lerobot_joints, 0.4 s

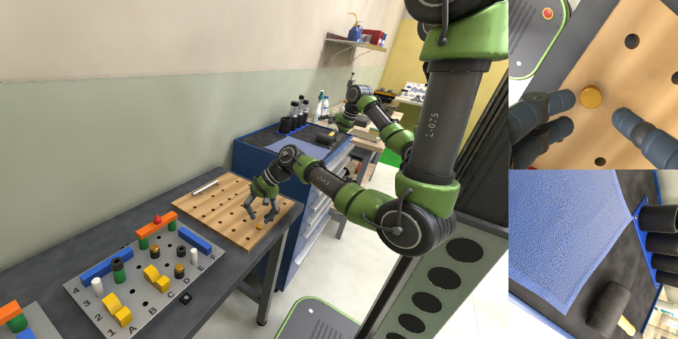R joints 30 -20 136 0 -108 0, 382 -395 1094, 65 -37 -67, 58 -34 74, 126, tips 0 -75 146, 12 74 147, -12 74 147. L joints -25 -18 109 -35 -69 -118, 379 149 919, 0 0 -100, 86 51 0, 28, tips 0 23 145, 12 -22 146, -12 -22 147. Torso joints 802. Base. Camera 80 728 1439, 45 -76 -47, -82 -56 11
{"right_j1.pos": 30.4, "right_j2.pos": -20.4, "right_j3.pos": 136.4, "right_j4.pos": 0.4, "right_j5.pos": -108.0, "right_j6.pos": -0.5, "right_grip.pos": 100, "right_thumb_x.pos": 0.0, "right_thumb_y.pos": -74.9, "right_thumb_z.pos": 145.6, "right_index_x.pos": 11.5, "right_index_y.pos": 73.7, "right_index_z.pos": 146.7, "right_middle_x.pos": -11.5, "right_middle_y.pos": 73.7, "right_middle_z.pos": 146.7, "left_j1.pos": -24.6, "left_j2.pos": -18.2, "left_j3.pos": 108.8, "left_j4.pos": -34.7, "left_j5.pos": -69.0, "left_j6.pos": -118.4, "left_grip.pos": 22, "left_thumb_x.pos": 0.0, "left_thumb_y.pos": 23.0, "left_thumb_z.pos": 145.2, "left_index_x.pos": 11.5, "left_index_y.pos": -21.7, "left_index_z.pos": 146.5, "left_middle_x.pos": -11.5, "left_middle_y.pos": -21.8, "left_middle_z.pos": 146.6, "t1.pos": 802.4, "forward.pos": 0.0, "left.pos": 0.0, "turn_left.pos": 0.0}

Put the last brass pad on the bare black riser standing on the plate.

{"right_j1.pos": 30.4, "right_j2.pos": -20.4, "right_j3.pos": 136.4, "right_j4.pos": 0.4, "right_j5.pos": -108.0, "right_j6.pos": -0.5, "right_grip.pos": 100, "right_thumb_x.pos": 0.0, "right_thumb_y.pos": -74.8, "right_thumb_z.pos": 145.6, "right_index_x.pos": 11.5, "right_index_y.pos": 73.6, "right_index_z.pos": 146.8, "right_middle_x.pos": -11.5, "right_middle_y.pos": 73.6, "right_middle_z.pos": 146.8, "left_j1.pos": -24.6, "left_j2.pos": -18.1, "left_j3.pos": 107.5, "left_j4.pos": -34.3, "left_j5.pos": -67.5, "left_j6.pos": -118.6, "left_grip.pos": 22, "left_thumb_x.pos": 0.0, "left_thumb_y.pos": 23.3, "left_thumb_z.pos": 145.1, "left_index_x.pos": 11.5, "left_index_y.pos": -21.8, "left_index_z.pos": 146.4, "left_middle_x.pos": -11.5, "left_middle_y.pos": -21.9, "left_middle_z.pos": 146.6, "t1.pos": 802.4, "forward.pos": 0.2, "left.pos": 0.0, "turn_left.pos": 0.0}
